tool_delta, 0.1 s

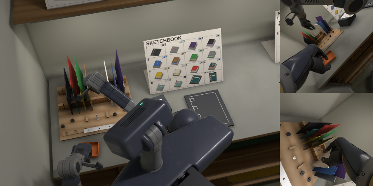R -267 1242 1042, 21 96 21, -67 -2 74, 7, tips 15 30 125, 16 62 125, 6 43 74, -10 40 66, -22 39 60. L -270 1283 690, 2 99 14, -10 14 -99, 8, tips 15 -31 124, 15 -62 125, 6 -44 74, -10 -40 66, -22 -39 60. Base. Camera 1422, -3 77 63, 100 4 0

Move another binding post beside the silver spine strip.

R474531515504509509501t500500500i500500500m500500500r500500500l500500500 L500500500500500500501t500500500i500499500m500500500r500500500l500500500 B500500500
